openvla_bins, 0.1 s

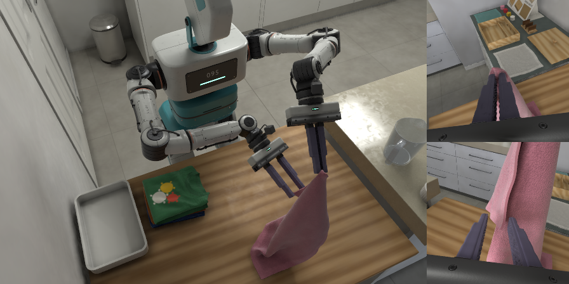R 259 151 1073, 59 79 -17, -78 50 -38, 36. L 274 68 869, 12 99 -7, -99 11 -7, 5. Base. Camera 1952, -2 -63 -78

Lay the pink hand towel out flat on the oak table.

130 130 127 128 128 128 72 128 128 128 128 128 128 14 128 128 128
